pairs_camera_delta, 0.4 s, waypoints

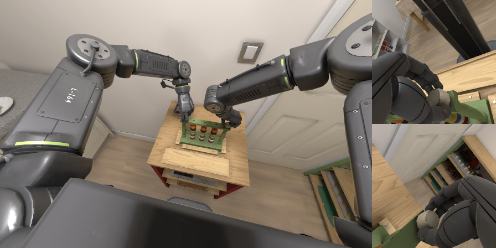R 191 2 563, 0 58 82, 100 -8 5, 21, tips 13 23 104, 20 57 106, 5 56 105, -8 36 47, -18 35 42. L -12 -34 590, 1 58 81, -23 -79 57, 21, tips 15 -21 104, 20 -54 105, 5 -55 105, -8 -36 47, -18 -35 43. Base. Head 12 54. Camera 1468, 0 -58 -81

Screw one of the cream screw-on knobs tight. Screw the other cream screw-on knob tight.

R: position x=-2 y=+0 z=+0 rotation rx=-0.3 ry=+0.0 rz=+0.1 grip=-15 thumb thumb_x=+2 thumb_y=+6 thumb_z=-2 index index_x=+0 index_y=-5 index_z=-1 middle middle_x=+0 middle_y=-4 middle_z=-1 ring ring_x=+0 ring_y=+0 ring_z=+0 little little_x=+1 little_y=-1 little_z=+1 | L: position x=+1 y=+1 z=-1 rotation rx=+0.0 ry=-0.2 rz=+0.5 grip=-15 thumb thumb_x=-3 thumb_y=-7 thumb_z=-1 index index_x=+0 index_y=+2 index_z=+0 middle middle_x=+0 middle_y=+2 middle_z=-1 ring ring_x=+0 ring_y=+0 ring_z=+0 little little_x=+0 little_y=+0 little_z=+0 | base forward=+0 left=+0 turn_left=+0.0
